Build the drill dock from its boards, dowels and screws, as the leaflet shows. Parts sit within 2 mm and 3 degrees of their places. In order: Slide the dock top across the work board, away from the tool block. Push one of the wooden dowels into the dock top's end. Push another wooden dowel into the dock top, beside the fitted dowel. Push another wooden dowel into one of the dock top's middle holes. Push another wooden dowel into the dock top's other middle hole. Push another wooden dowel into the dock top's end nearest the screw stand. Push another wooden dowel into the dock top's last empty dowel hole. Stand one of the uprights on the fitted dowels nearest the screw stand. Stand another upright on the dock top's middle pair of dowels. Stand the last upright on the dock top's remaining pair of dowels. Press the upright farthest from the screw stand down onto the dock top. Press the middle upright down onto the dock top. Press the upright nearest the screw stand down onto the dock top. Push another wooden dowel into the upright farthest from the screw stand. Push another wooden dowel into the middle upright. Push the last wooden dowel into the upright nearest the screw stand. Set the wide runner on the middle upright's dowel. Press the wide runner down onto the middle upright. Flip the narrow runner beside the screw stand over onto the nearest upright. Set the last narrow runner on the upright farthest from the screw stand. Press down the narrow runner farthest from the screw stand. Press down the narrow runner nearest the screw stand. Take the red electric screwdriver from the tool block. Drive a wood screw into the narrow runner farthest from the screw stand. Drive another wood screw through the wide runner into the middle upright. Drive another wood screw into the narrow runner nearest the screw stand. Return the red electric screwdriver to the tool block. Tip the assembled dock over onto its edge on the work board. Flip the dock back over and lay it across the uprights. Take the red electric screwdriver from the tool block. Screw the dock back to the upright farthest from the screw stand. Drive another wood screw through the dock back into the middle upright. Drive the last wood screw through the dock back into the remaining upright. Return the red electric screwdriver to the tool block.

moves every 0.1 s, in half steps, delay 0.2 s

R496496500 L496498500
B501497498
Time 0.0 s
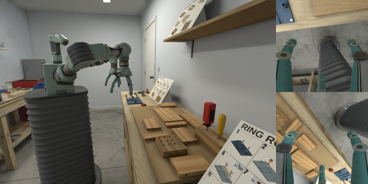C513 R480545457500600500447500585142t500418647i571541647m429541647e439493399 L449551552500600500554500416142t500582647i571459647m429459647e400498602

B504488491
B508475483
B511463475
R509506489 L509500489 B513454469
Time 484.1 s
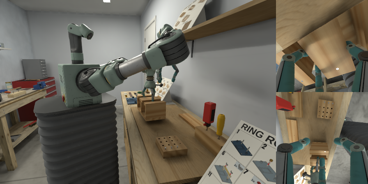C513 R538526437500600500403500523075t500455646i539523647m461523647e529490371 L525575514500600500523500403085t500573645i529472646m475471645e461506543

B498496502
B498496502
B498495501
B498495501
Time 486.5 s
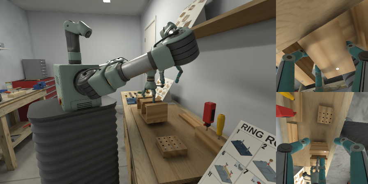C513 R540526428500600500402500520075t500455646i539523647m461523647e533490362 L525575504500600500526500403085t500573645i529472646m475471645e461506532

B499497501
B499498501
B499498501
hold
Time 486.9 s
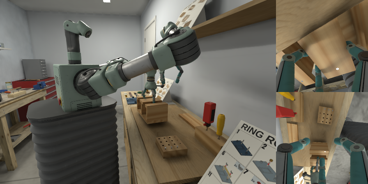C513 R540526427500600500402500520075t500455646i539523647m461523647e534490361 L525575503500600500526500403085t500573645i529472646m475471645e461506531

Lt499454499i503533494m502536492 B499499500
hold
hold
B500499500
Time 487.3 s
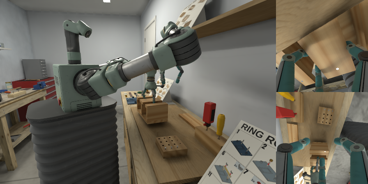C513 R541526426500600500402500519075t500455646i539523647m461523647e534490360 L525575503500600500526500403085t500573645i529472646m475471645e461506530

B499498501
B499496501
B498494502
B497492503
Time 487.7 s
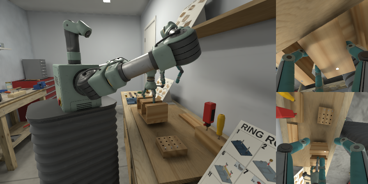C513 R541525426500600500402500519075t500455646i539523647m461523647e534490360 L525575502500600500526500403085t500573645i529472646m475471645e461506530

B496492503
B496492503
B496492503
B497493502
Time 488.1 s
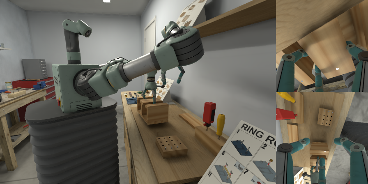C513 R541526424500600500402500519075t500455646i539523647m461523647e535490358 L525575500500600500527500404085t500573645i529472646m475471645e461506527

B498495501
hold
hold
hold
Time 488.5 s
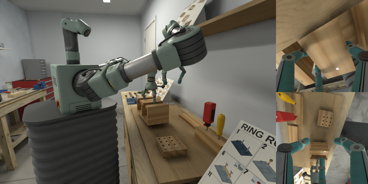C513 R542525421500600500402500518075t500455646i539523647m461523647e536490356 L525575497500600500527500404085t500573645i529472646m475471645e460506525

B500499501
hold
B499499501
B498498500
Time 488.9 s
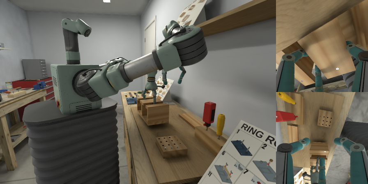C513 R542525422500600500402500518075t500455646i539523647m461523647e536490356 L525575498500600500527500404085t500573645i529472646m475471645e460506525

hold
B499497501
B499497501
B499496501
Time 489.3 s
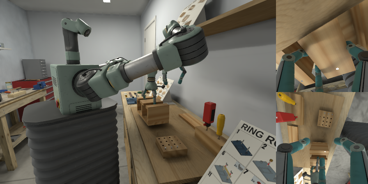C513 R542526421500600500402500518075t500455646i539523647m461523647e536490355 L525575497500600500528500404085t500573645i529472646m475471645e460506524

B499497501
B498496502
B498496502
B498496501
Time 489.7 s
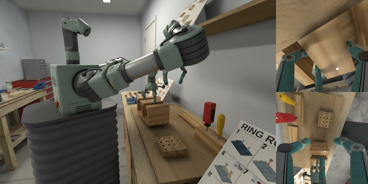C513 R543526420500600500402500517075t500455646i539523647m461523647e537490354 L526575496500600500528500404085t500573645i529472646m475471645e461506523

B498496501
B498495501
B498495502
B498495502
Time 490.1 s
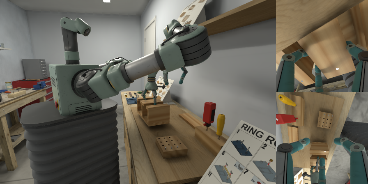C513 R543525419500600500401500517075t500455646i539523647m461523647e537490352 L526575494500600500528500404085t500573645i529472646m475471645e460506521

B497495502
B498495502
B498495502
B498495502
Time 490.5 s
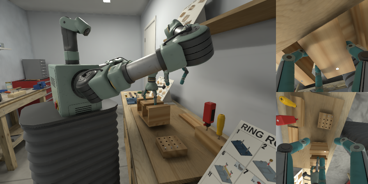C513 R543526417500600500401500517075t500455646i539523647m461523647e538490351 L526575493500600500529500404085t500573645i529472646m475471645e460506519

B497495501
B497495501
B498494502
B498494502
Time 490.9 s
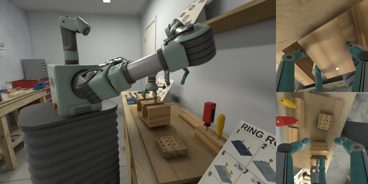C513 R544526416500600500401500516075t500455646i539523647m461523647e539490349 L526575491500600500529500404085t500573645i529472646m475471645e460506517

B498495502
B497495502
B498495502
B498495501
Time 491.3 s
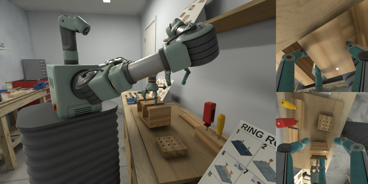C513 R545526414500600500401500516075t500455646i539523647m461523647e540490348 L526575489500600500530500405085t500573645i529472646m475471645e460506515

B498496501
B498496502
B498496502
B498496501
